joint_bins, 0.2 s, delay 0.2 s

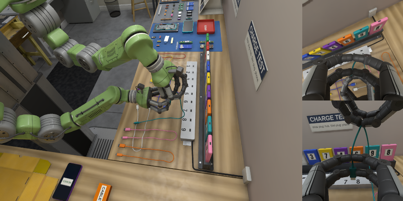R joints -36 -14 43 72 98 44 -31, 637 31 165, 100 2 -6, 2 -100 -5, 0, tips 18 -7 132, 18 5 133, -18 14 130, -18 -13 130. L joints -23 25 62 37 128 120 -137, 676 -2 249, 48 0 -88, -37 -90 -21, 0, tips 18 6 130, 18 -5 130, -18 -7 131, -18 7 131. Torso joints 667. Base. Camera 712 -423 756, -21 58 -78, 98 17 -14

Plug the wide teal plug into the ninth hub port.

128 128 128 128 128 128 128 0 128 128 128 128 128 128 128 128 128 128 128 128 128 128 128 128 128 128 128 124 128 140 129 128 115 130 128 116 130 128 140 130 128 128 128 128
